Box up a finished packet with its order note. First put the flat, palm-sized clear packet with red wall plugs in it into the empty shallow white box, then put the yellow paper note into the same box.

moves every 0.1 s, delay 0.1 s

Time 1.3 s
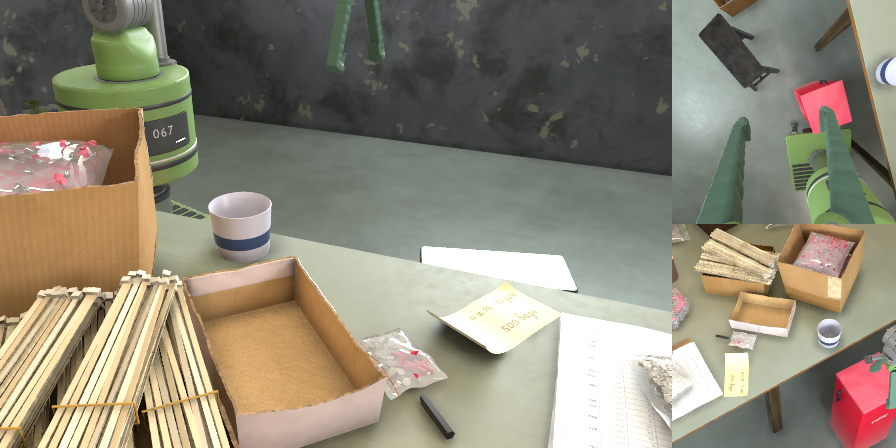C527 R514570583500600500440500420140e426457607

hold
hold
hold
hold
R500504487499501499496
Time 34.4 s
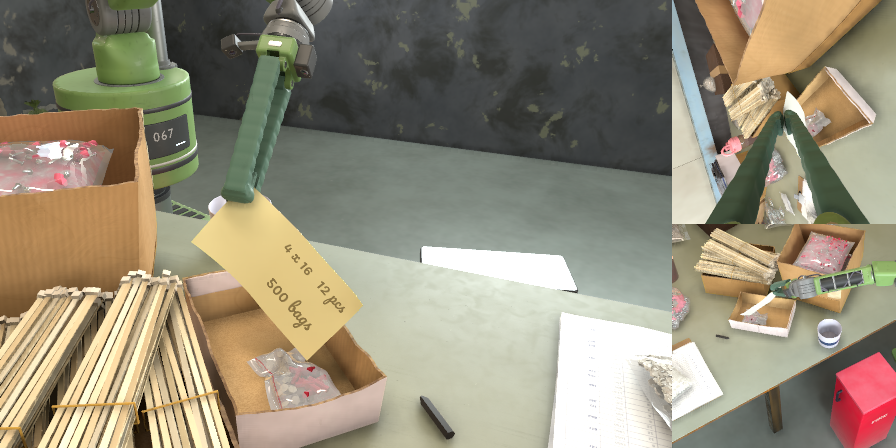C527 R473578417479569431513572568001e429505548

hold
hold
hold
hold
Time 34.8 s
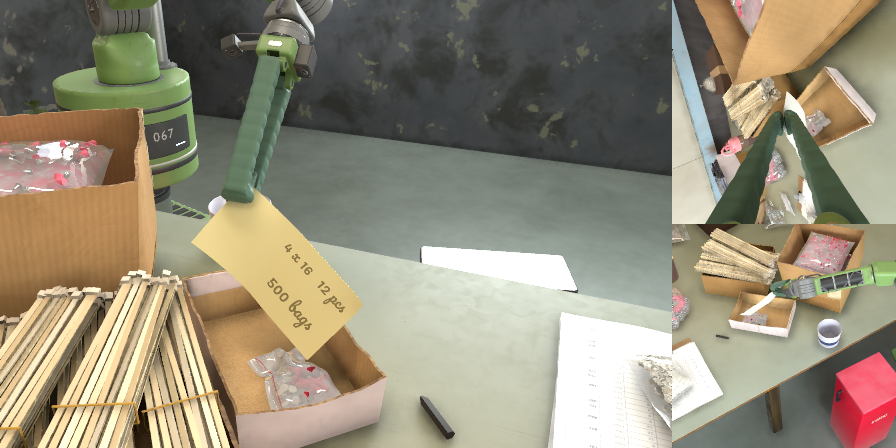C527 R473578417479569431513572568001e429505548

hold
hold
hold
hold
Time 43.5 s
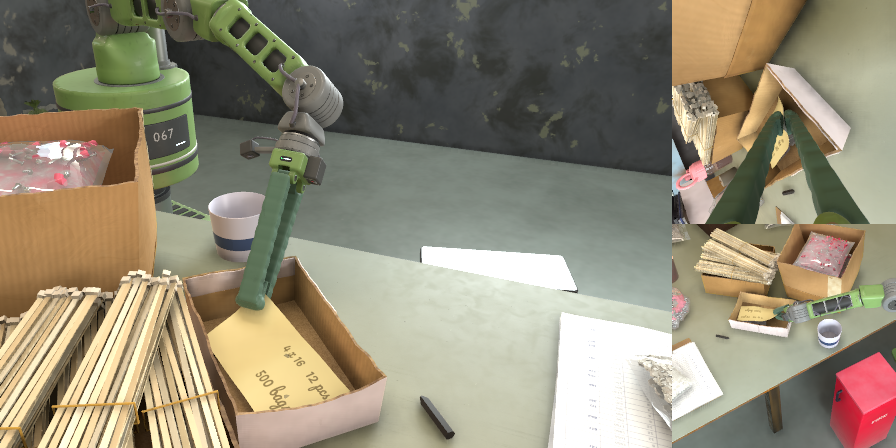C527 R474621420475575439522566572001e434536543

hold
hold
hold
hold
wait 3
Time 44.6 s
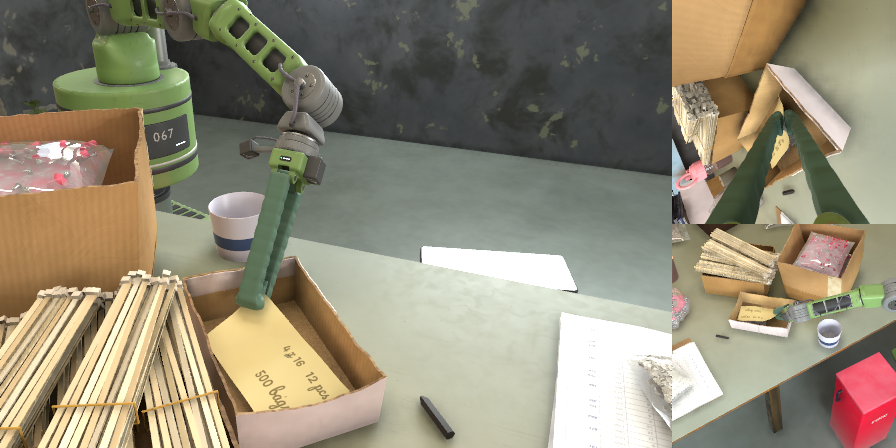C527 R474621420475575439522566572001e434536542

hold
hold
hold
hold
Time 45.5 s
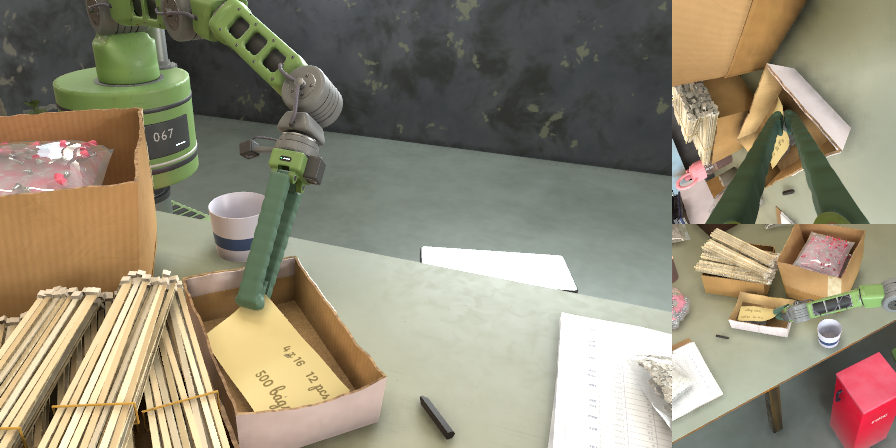C527 R474621420475575439522566572001e434536542

R500500500500500500521
hold
hold
hold
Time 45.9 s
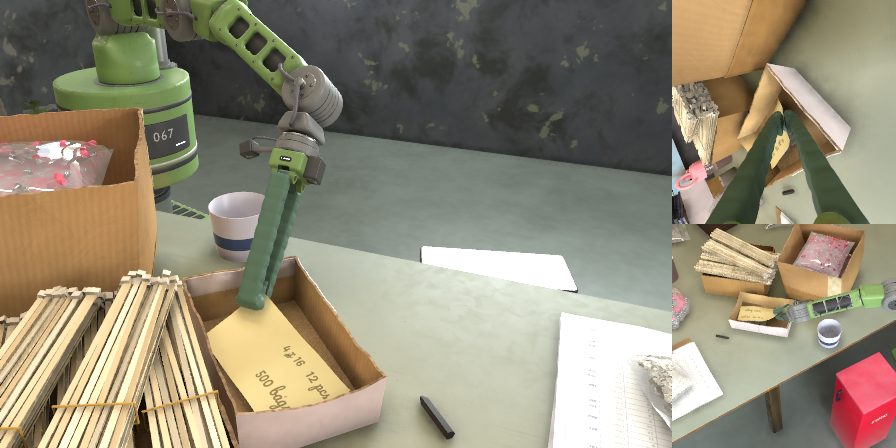C527 R474621420475575439522566572003e434536542

hold
hold
hold
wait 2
R502493506
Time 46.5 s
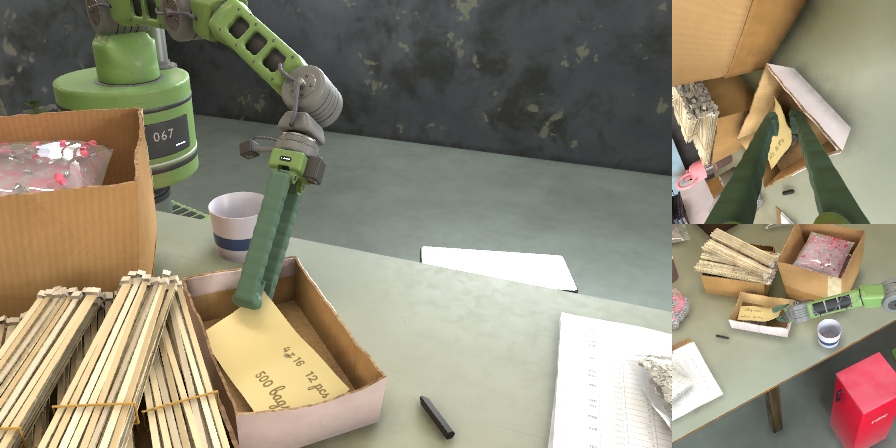C527 R474621420475575439522566572022e434536542

R505486512
R507480515
R506479517
R507473519501501500500
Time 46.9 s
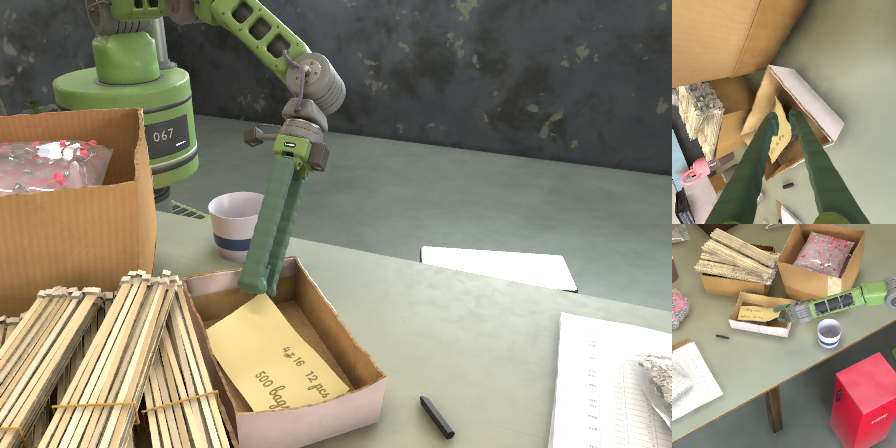C527 R476616424476575439521566572022e435527545

R509467521501501500540
R510465523502500500540
R509467522502500501540
R506478514501500501540
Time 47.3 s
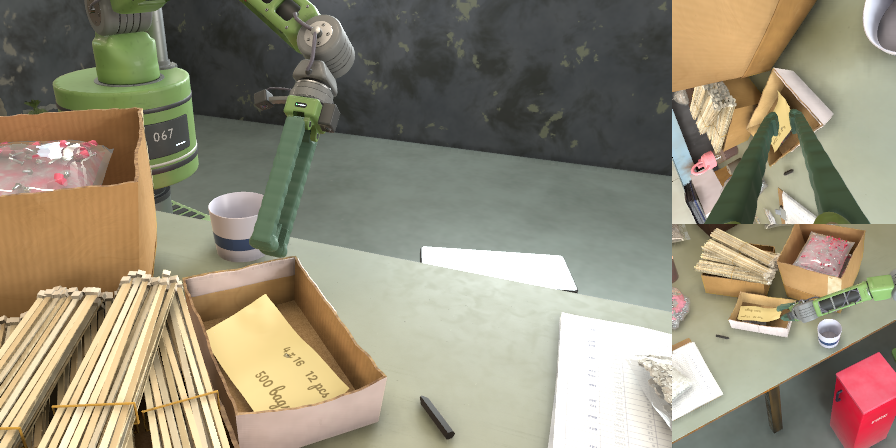C527 R480602433476576439522565573022e436512551

R502494505501500500540
R500501499501501500540
R499500499500501500540
R500500500500500500540
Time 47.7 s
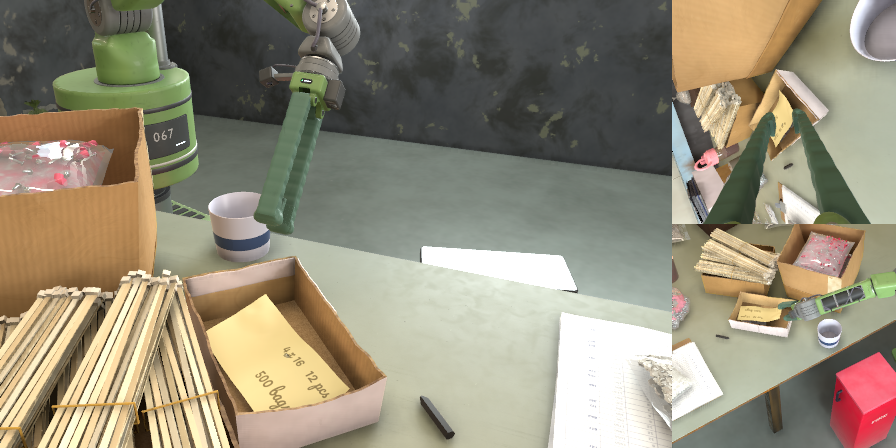C527 R481597436475576440522565573039e437508553

R500500500500500500540
R499500500500500500540
R500501500500500500540
R500500500500500500540
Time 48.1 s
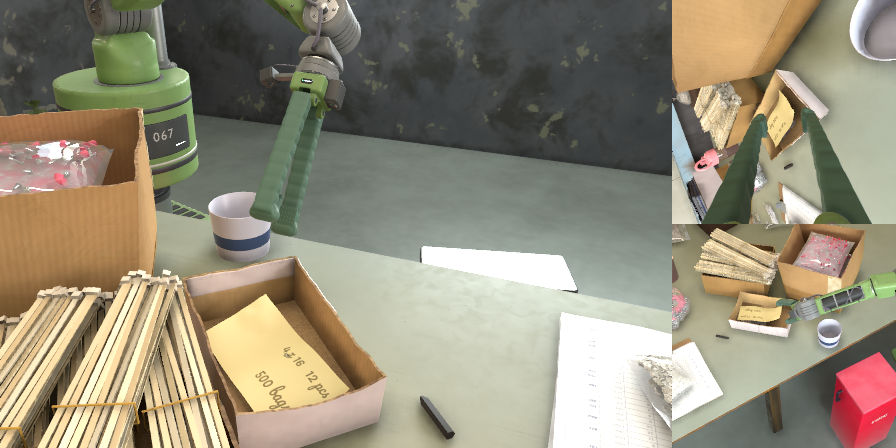C527 R481597437475576440522565573075e436508553

R500500500500500500540
R500500500500500500540
R500500500500500500538
hold
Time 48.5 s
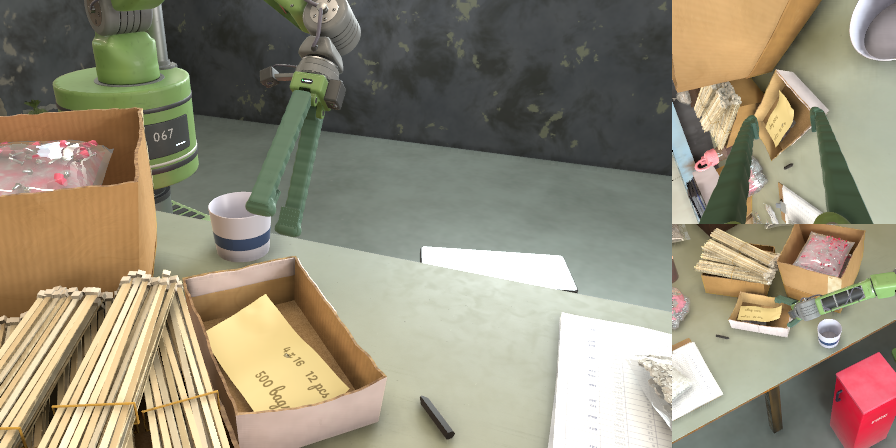C527 R481597437475576440522565573111e436508553

hold
hold
hold
R502488504501497502500
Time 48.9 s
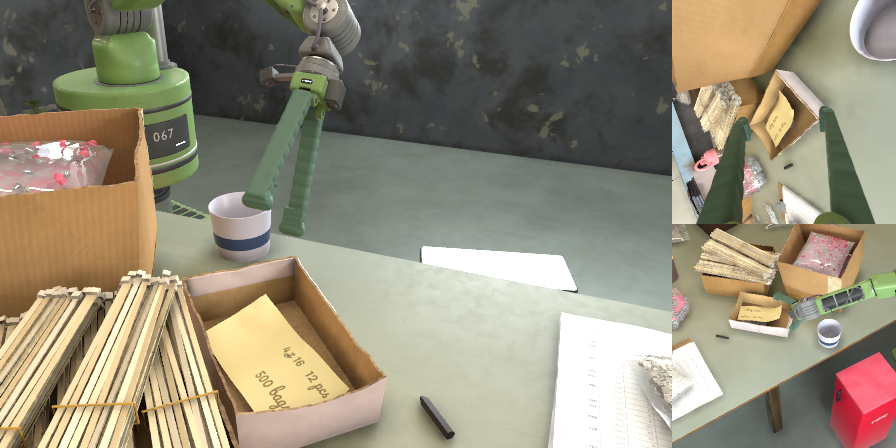C527 R481597437475576440522565573140e436508553

R504475508501493504500
R505465512502490505500
R505464513502489505500
R504469511502491504500
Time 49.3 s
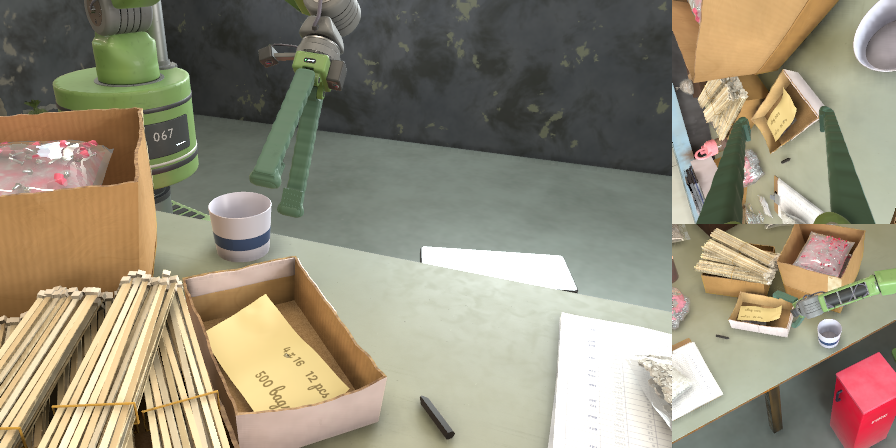C527 R482588440477576439511564576140e435500556

R503476508502494504500
R502488504501497502500
hold
hold
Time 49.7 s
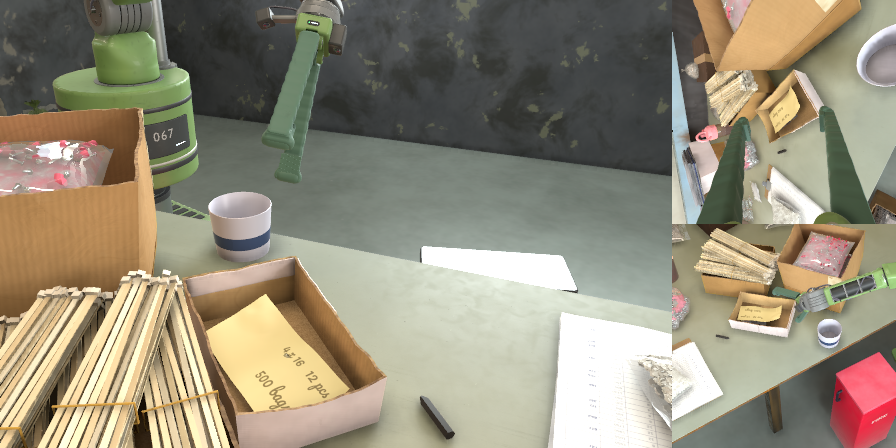C527 R484577443480576438500563578140e433492560

hold
hold
hold
hold
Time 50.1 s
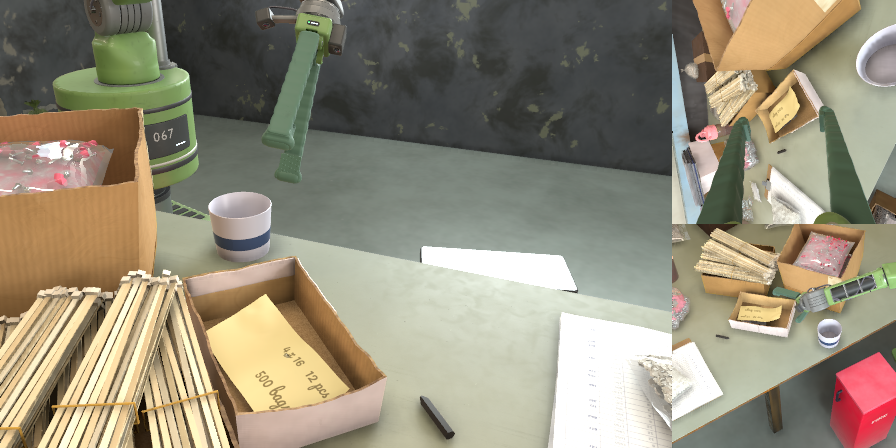C527 R484577443480576438500563578140e433492560

hold
hold
hold
hold
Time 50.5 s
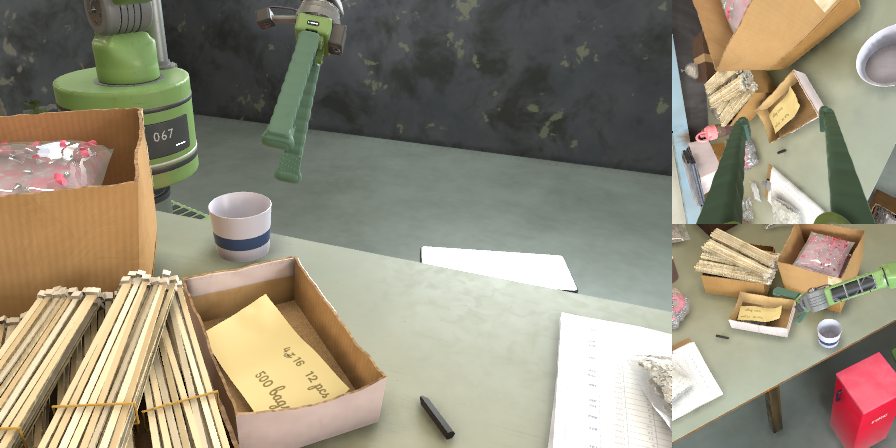C527 R484577443480576438500563578140e433492560

hold
hold
hold
hold
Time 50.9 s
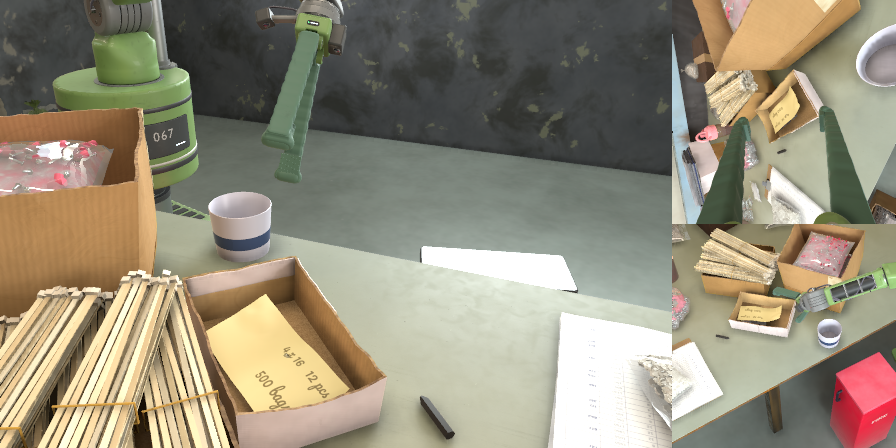C527 R484577443480576438500563578140e433492560

done
